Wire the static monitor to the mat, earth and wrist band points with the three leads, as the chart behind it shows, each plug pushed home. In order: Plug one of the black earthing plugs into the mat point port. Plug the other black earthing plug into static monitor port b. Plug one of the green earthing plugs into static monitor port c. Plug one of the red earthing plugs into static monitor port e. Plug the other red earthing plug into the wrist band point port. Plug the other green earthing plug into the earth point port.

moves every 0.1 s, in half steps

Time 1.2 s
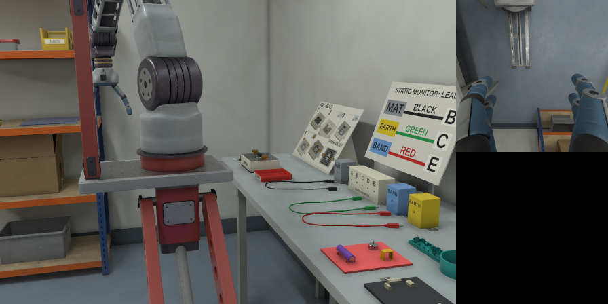C512 R394541627500600499403500476126t518426647i518574647m482574647r482426647e435421564

hold
B504500500
B516500500
B531499500
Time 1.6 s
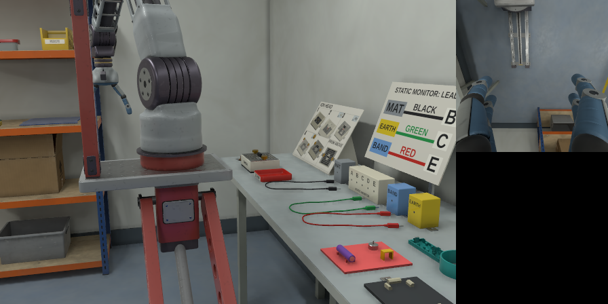C512 R393541631500600500403500476126t518426647i518574647m482574647r482426647e435420566

B545498500
B554498500
B558499500
B556499500
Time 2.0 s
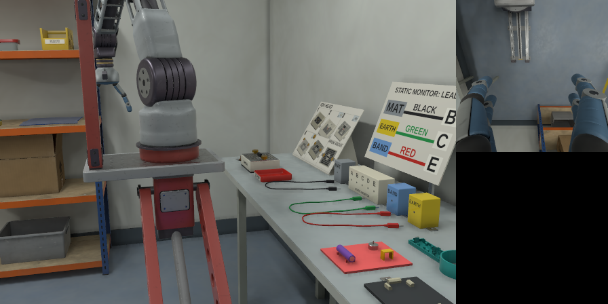C512 R389541650500600499403500476126t518426647i518574647m482574647r482426647e430421588

B550498500
B539498500
B526499500
hold
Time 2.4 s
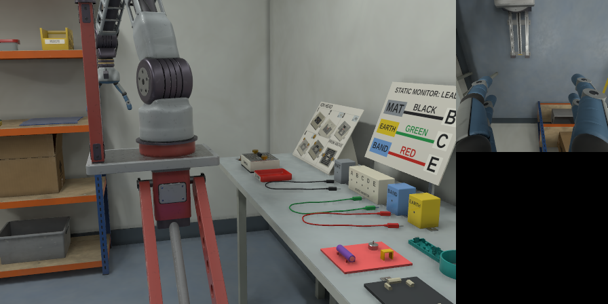C512 R385541668500600499403500476126t518426647i518574647m482574647r482426647e426421605

hold
hold
hold
hold
hold
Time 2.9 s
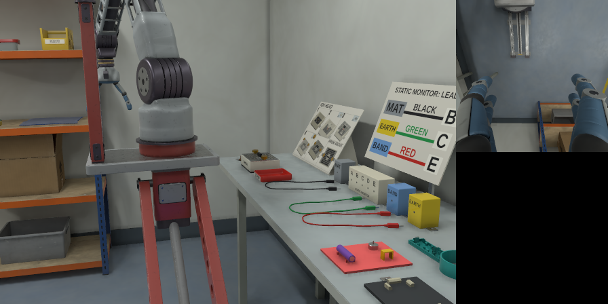C512 R385541668500600499403500476126t518426647i518574647m482574647r482426647e426421605

R518502499
R538502499
R565502498
R588504497500504500500
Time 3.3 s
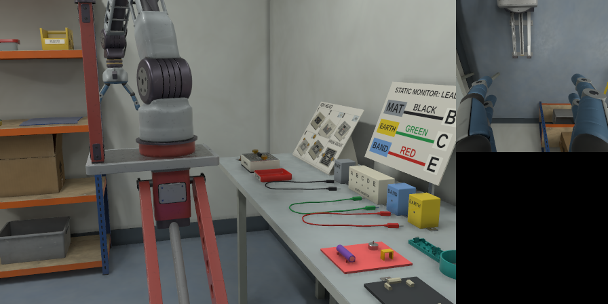C512 R396541668500600499403500476126t518426647i518574647m482574647r482426647e430419605

R605506497500514500500
R610506496500526500500
R612506495499530498500
R612506495499532498500
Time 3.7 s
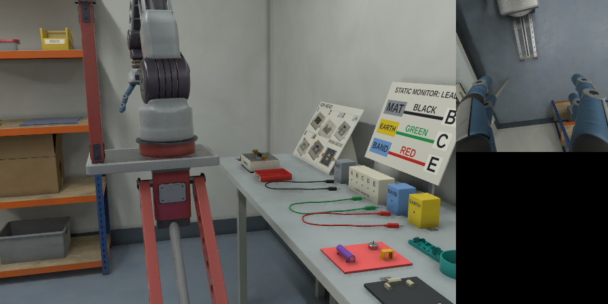C512 R420543668499600499400499494126t518426647i518574647m482574647r482426647e440416602

R613506497501532497500
R613506497502532499500
R610506496500532500500
R610506496499532498500
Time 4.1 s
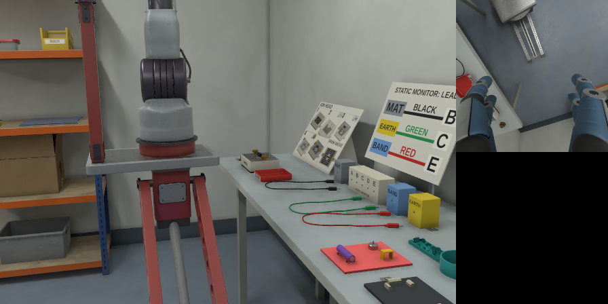C512 R444544667499600499402499519126t518426647i518574647m482574647r482426647e450414601

R611506498501532497500
R613506497501532497500
R612506495499532498500
R610506496499530498500
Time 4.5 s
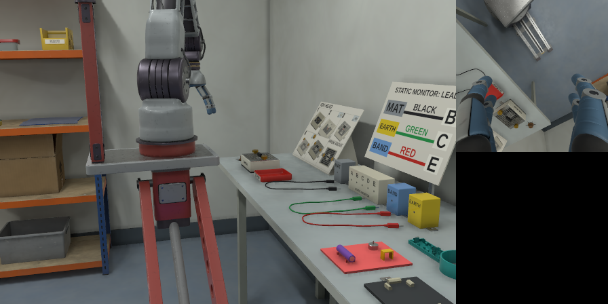C512 R468545667499600499409500542126t518426647i518574647m482574647r482426647e459415602

R610506496499530498500
R611506498502532499500
R613506497502532499500
R612506495499532498500
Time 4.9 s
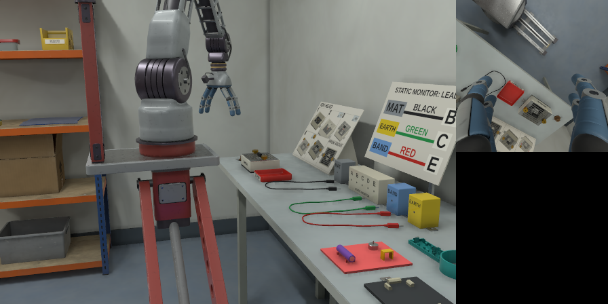C512 R492547667499600500422499562126t518426647i518574647m482574647r482426647e469417604

R610506496499532498500
R610506496499532498500
R612506495501532497500
R612506495501530497500
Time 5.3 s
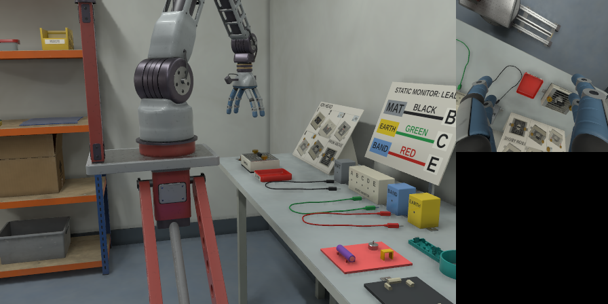C512 R517548667500600500439500579126t518426647i518574647m482574647r482426647e480420607

R610506496500530500500
R611506498500532500500
R611506498501532497500
R610506496501532497500
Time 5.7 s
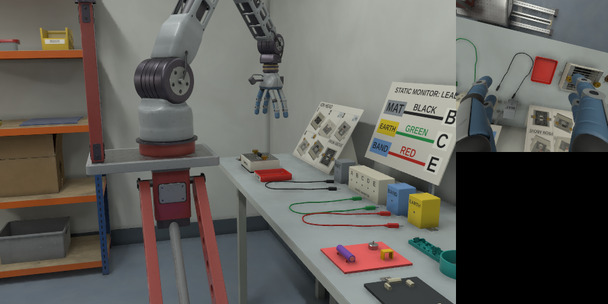C512 R541549667500600500459500591126t518426647i518574647m482574647r482426647e493426609

R610508496499532498500
R607506496500530500500
R594506496500520500500
R579504498501510497500
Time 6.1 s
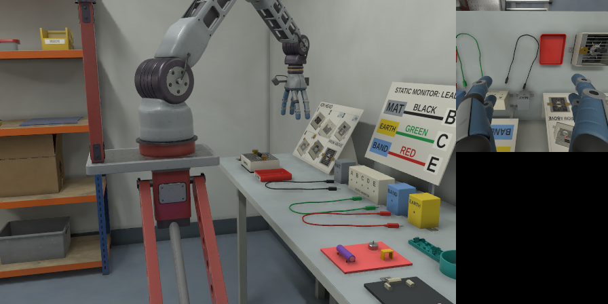C512 R563551666499600500476500597126t518426647i518574647m482574647r482426647e506434611

R557504500501504497500
R537500498
R518500499
hold
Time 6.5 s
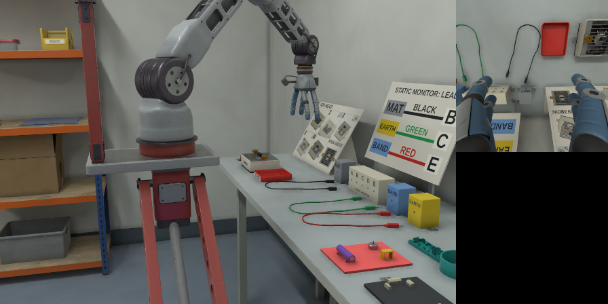C512 R570551666500600500478500597126t518426647i518574647m482574647r482426647e511438612

hold
hold
R504514500t500503500i500497500m500497500r500503500
R512532498500502500500t500507500i500493500m500493500r500507500
R526558497500508500500t500510500i500491500m500491500r500509500
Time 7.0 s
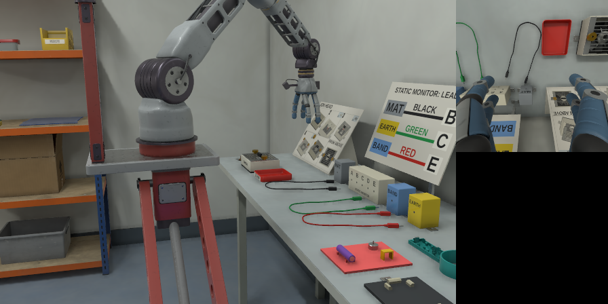C512 R571556666500600500479500598121t518432647i518568647m482568647r482432647e512440613

R534578495500514500500t500510500i500490500m500490500r500510500
R538594495500518500500t500509500i500490500m500490500r500510500
R541598496500518500500t500506500i500489500m500489500r500510500
R543602495500518500500t500505500i500489500m500489500r500511500
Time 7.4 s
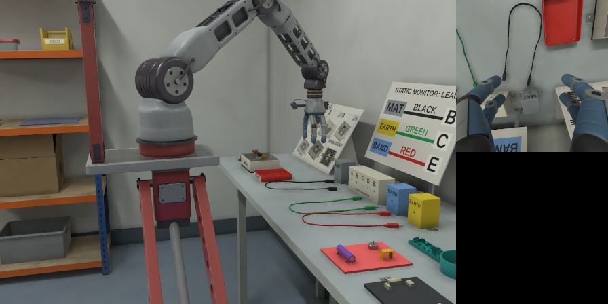C512 R580576665499600500492500600097t518443647i518555647m482555647r482444647e522453617

R542602493500518500500t500505500i500489500m500489500r500511500
R538600495502518499500t500507500i500489500m500489500r500511500
R535598497501518497500t500507500i500489500m500489500r500511500
R524588498501516497500t500508500i500489500m500489500r500511500
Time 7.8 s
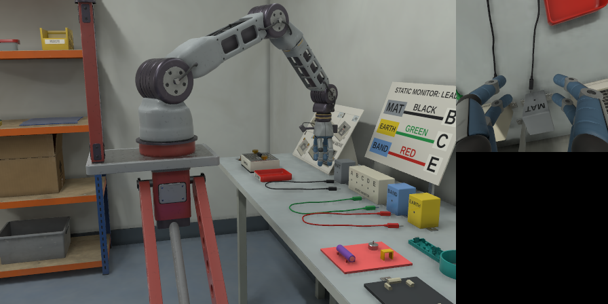C512 R588598664500600500505500600075t518451647i518542647m482542647r482458647e532470620

R512574498500512500500t500508500i500489500m500489500r500511500
R506550499t500509500i500489500m500489500r500511500
R502534499502502499500t500509500i500488500m500488500r500512500
R500516500t500509500i500488500m500488500r500512500
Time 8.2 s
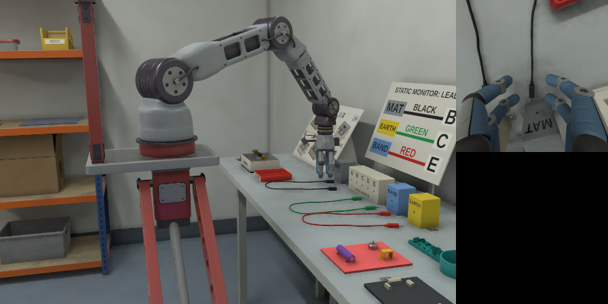C512 R589608664500600500509500600050t518462647i518528647m482528647r482471647e535479622

Rt500510500i500494500m500494500r500506500
Rt500510500i500494500m500494500r500506500
Rt500511500r500504500
Rt500506500
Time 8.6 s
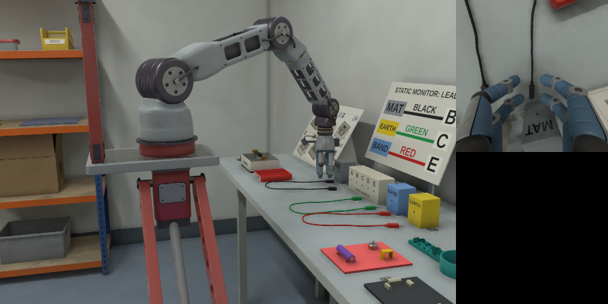C512 R589608664500600501509499600030t518475647i518521647m482521647r482479647e535480622

Rt500506500
Rt500505499i500493498m500493498r500507498
R500510500t500502500i500499500m500499500r500501500
R500520500t500501500
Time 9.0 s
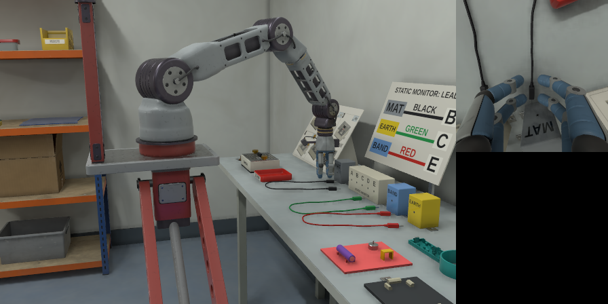C512 R589609664500600500509500600022t518479647i518518646m482518646r482482646e535480622

R499526498
R499526498
R499522498i500501500m500501500r500499500
R500514500
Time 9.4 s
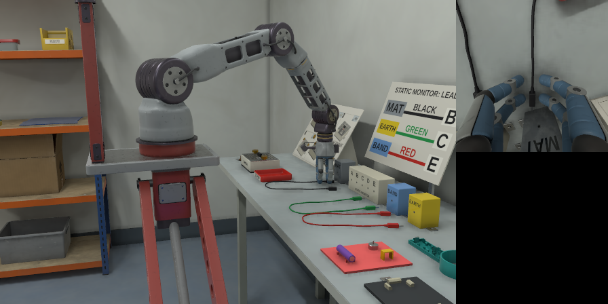C512 R589614664500600500509500600024t518480647i518520647m482520647r482480647e536484623

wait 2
R500502500
hold
Rt500502500i500498500m500497500r500502500
Rt500506500i500494500m500494500r500505500
hold
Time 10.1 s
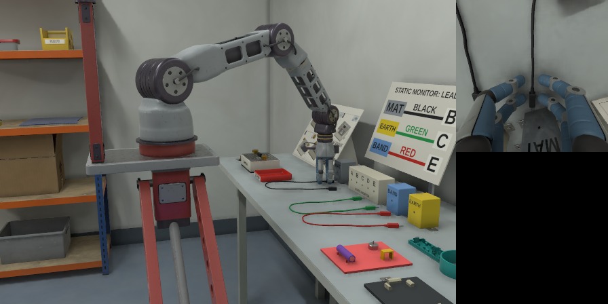C512 R589614664500600500509500600020t518482647i518518647m482518647r482482647e536485623

Rt500506500i500494500m500494500r500506500
Rt500506500i500494500m500494500r500506500
Rt500506500i500494500m500494500r500506500
Rt500506500i500494500m500499500r500501500
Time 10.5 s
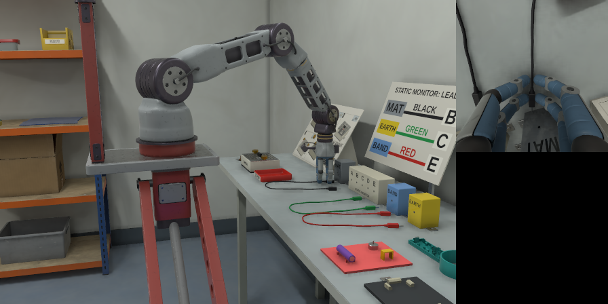C512 R589614664500600501509499600003t518491647i518510647m482512648r482487648e536484623

Rt500506500i500494500m500499499
Rt500508496i500488495m500486494r500514494
Rt500524485i500465477m500462477r500538477
Rt500537471i500451454m500447455r500553455
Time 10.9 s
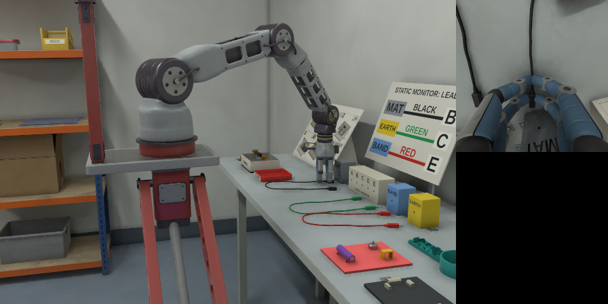C512 R589615664500600501509499600000t518495645i518505646m482511647r482489646e536485623

Rt500539466i500449446m500445445r500555446
Rt500538468i500451449m500445446r500554447
Rt500537468
R500498500500498500500
R500488500
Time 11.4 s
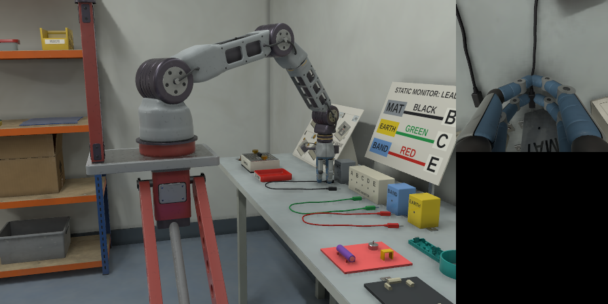C512 R589615664500600500509500600000t518496645i518505645m482510646r482489646e536485623

R500478500498494501500
R499472498498482501500
R497470499500472500500
R494470497501468502500
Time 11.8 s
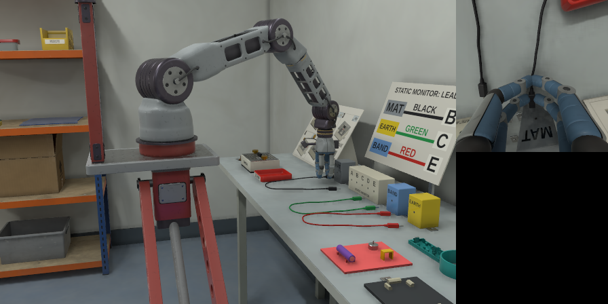C512 R589609664500600500497500600000t518496645i518505645m482510646r482489646e535480622

R492474493499468503500
R491486491499476503500
R492498493498484501500
R495502496
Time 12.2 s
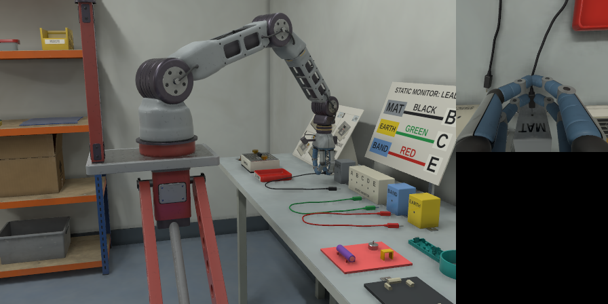C512 R587606662498600499478500598000t518496645i518505645m482510646r482489646e534477621

R497500499500498500500
hold
hold
R509502500
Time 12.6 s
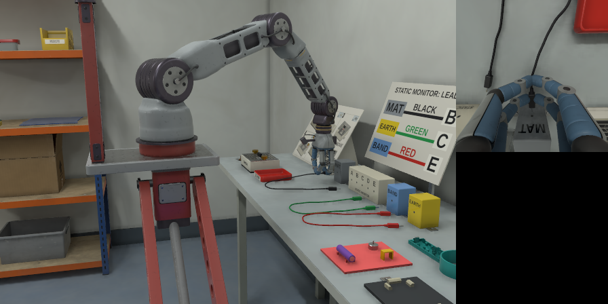C512 R587606662498600499477500597000t518496645i518505645m482510646r482489646e534477621

R517504502501500497500
R515502503i500450448
R511500503
R510502501
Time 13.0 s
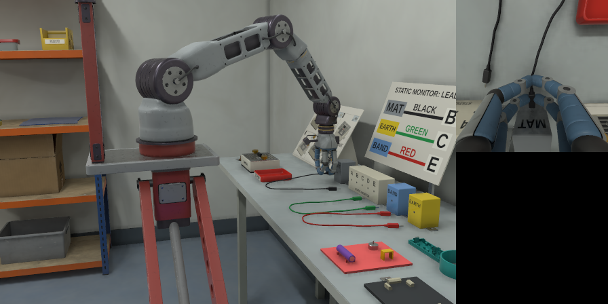C512 R590606663499600500477500597000t518496645i518505645m482510646r482489646e535478621

R510502501
hold
hold
hold
R510498501
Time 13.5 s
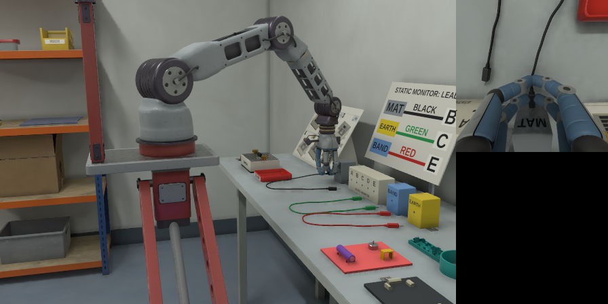C512 R591606663499600500477500597000t518496645i518505645m482510646r482489646e536479621

R515498503
R518500504
R521500505
R521500505
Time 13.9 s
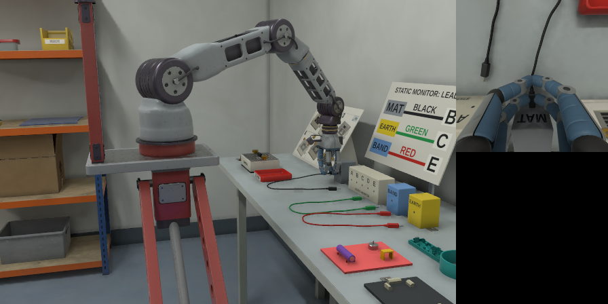C512 R593606663499600499477500597000t518496645i518505646m482510646r482489646e537482621

R518500504r500554448
hold
Rm500446447
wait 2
R510500501
R503500501
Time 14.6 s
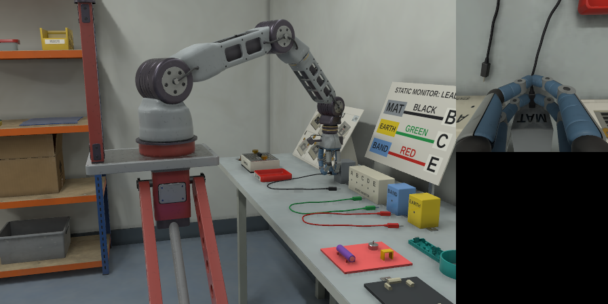C512 R593606663499600499477500597000t518496645i518505646m482510646r482489646e537482621

R500500500
R497500499
hold
hold
Rt500536469i500451449m500446448r500554449
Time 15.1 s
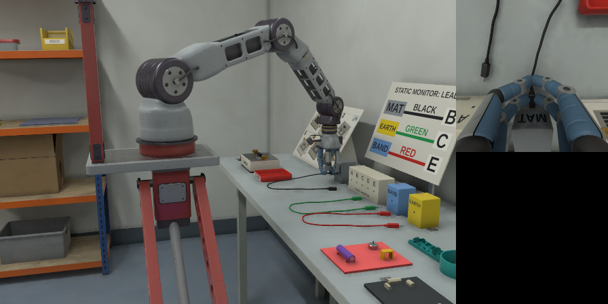C512 R593606663500600500477500597000t518496645i518505645m482510646r482489646e536481621

Rt500527480i500460466m500455465r500545466
Rt500504495i500487491m500483490r500518490
Rt500486502i500512501m500507500r500494500
Rt500484502i500516501m500511500r500491500
Ri500518503m500511501r500490501
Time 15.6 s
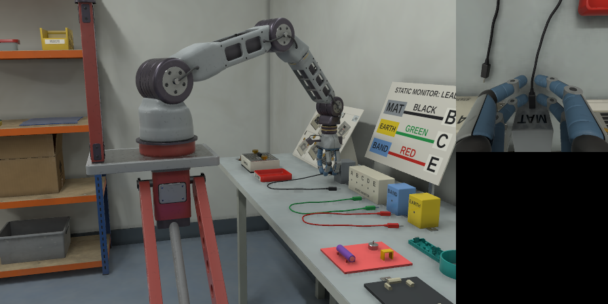C512 R593606663499600500477500597017t518483646i518516646m482517646r482483646e536481621

Ri500510502m500507501r500493501
Rt500499500i500502500m500502500r500498500
Ri500499500m500499500
Rr500501500
Ri500499500
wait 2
R495486498
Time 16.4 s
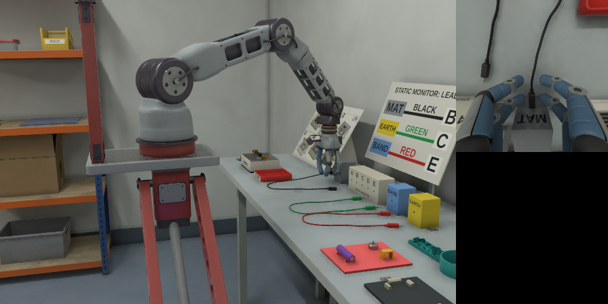C512 R593606663499600500477500597024t518480646i518520647m482520647r482480647e536481621

R489472492500502500500
R483466468500510500500
R477472442500520500500
R477484421500530500500
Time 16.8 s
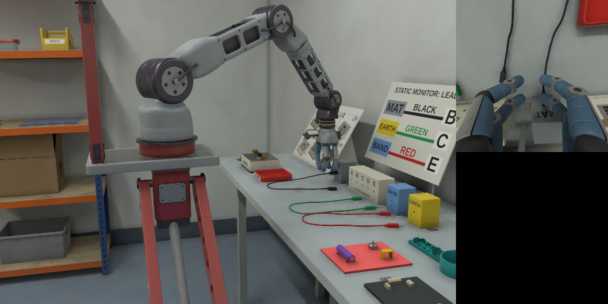C512 R589600654500600500488500599024t518480646i518520647m482520647r482480647e535471617

R480504418500534500500
R485524428500532500500
R491534446500528500500
R494536469500520500500
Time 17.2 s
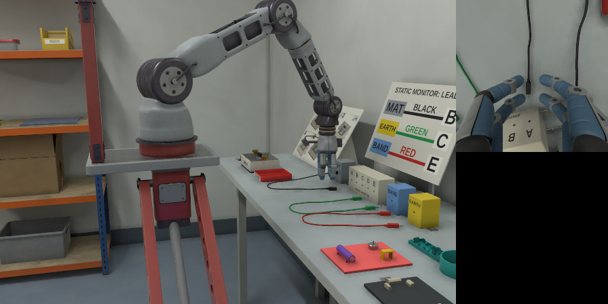C512 R586605640500600500511500599024t518480646i518520647m482520647r482480647e537467610

R498528488
R499516498
hold
hold
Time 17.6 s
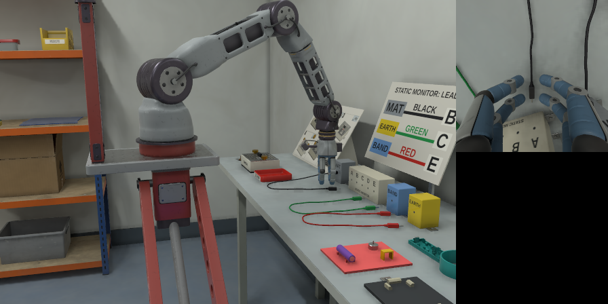C512 R586608639500600500512500599024t518480646i518520647m482520647r482480647e538469610

R500500500500502500500
hold
hold
R500510500
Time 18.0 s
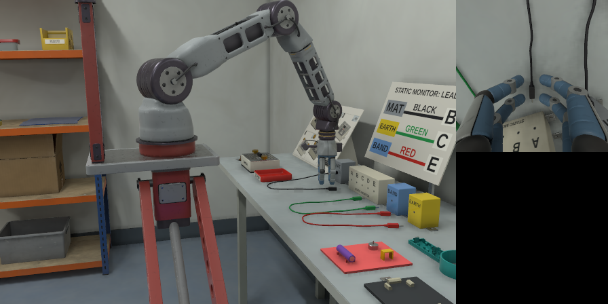C512 R586608639500600500513500599024t518480646i518520647m482520647r482480647e538469610

R502520499
R502526499
R502526499
R500522500
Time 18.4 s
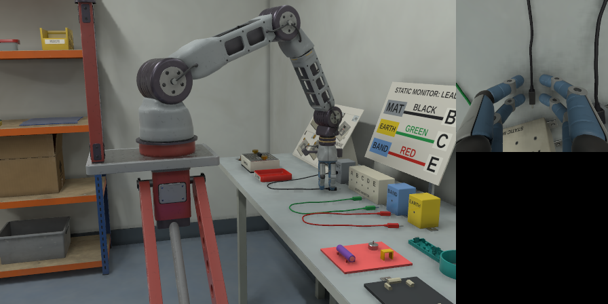C512 R586613639500600500513500599024t518480646i518520647m482520647r482480647e539473611

R499514498
R500506500
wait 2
Rt500503500i500497500m500496500r500503500
Rt500504500i500495500m500495500r500505500
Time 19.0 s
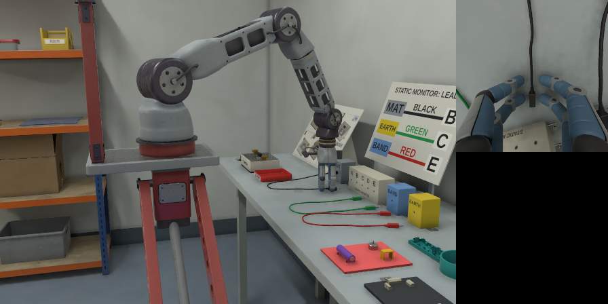C512 R586614639500600500513500599021t518481646i518519647m482518647r482481647e540474611

Rt500504500m500495500
Rt500504500i500495500m500495500r500505500
Rt500504500i500495500m500495500r500505500
Rt500504500i500495500m500495500r500505500
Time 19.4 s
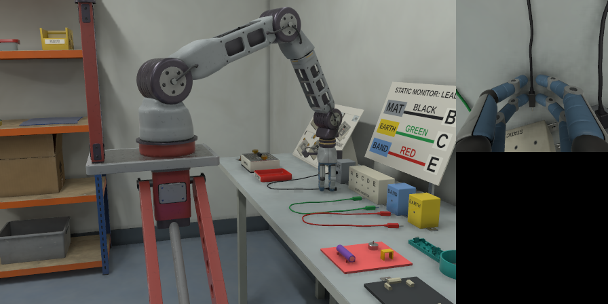C512 R586614639500600500513499599011t518487646i518514647m482513647r482486647e540474611

Rt500504500i500495500m500494500r500505500
Rt500504501i500495500m500499500r500501500
Rt500504500i500495500r500500499
R499504498t500505500i500495500r500500499
